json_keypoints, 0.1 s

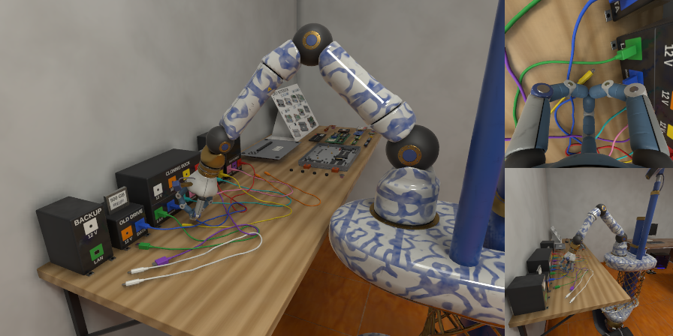R 611 149 43, 42 8 -90, 62 -76 22, 4, tips 0 -10 133, 8 5 132, -9 5 132. Base. Camera 42 841 494, 43 -83 -34, -89 -45 -4
{"arm": {"points": [559.9, 138.4, 150.9, 603.1, 157.7, 39.9, 618.0, 139.5, 45.2], "thumb": [0.0, -10.0, 132.7], "index": [8.4, 5.2, 132.1], "middle": [-8.8, 5.2, 132.2]}, "base": [0.0, 0.0, 0.000]}

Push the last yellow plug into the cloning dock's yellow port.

{"arm": {"points": [567.1, 139.7, 150.9, 605.4, 158.6, 38.1, 620.9, 140.0, 42.9], "thumb": [0.0, -10.2, 132.9], "index": [8.7, 5.5, 132.3], "middle": [-9.1, 5.5, 132.5]}}
